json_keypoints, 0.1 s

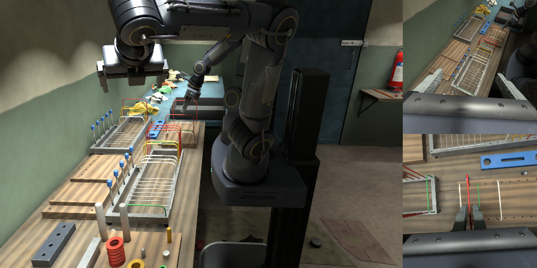R 321 -301 1036, 41 4 -91, 0 -100 -4, 13. L 363 349 1308, 28 -71 -64, -93 -37 0, 110. Base. Camera 180 951 1445, 4 -92 -39, -100 -4 0
{"right": {"points": [271.5, -304.8, 1145.5, 320.6, -284.3, 1036.8, 320.6, -316.8, 1035.5]}, "left": {"points": [329.2, 434.5, 1385.2, 302.6, 324.9, 1308.3, 423.4, 372.9, 1308.0]}, "base": [0.0, 0.0, 0.000]}

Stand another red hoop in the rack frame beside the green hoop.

{"right": {"points": [271.5, -302.6, 1132.5, 320.5, -282.3, 1023.7, 320.8, -314.8, 1022.6]}, "left": {"points": [329.2, 434.7, 1385.1, 302.5, 325.0, 1308.4, 423.3, 373.0, 1307.9]}, "base": [0.1, 0.0, 0.000]}
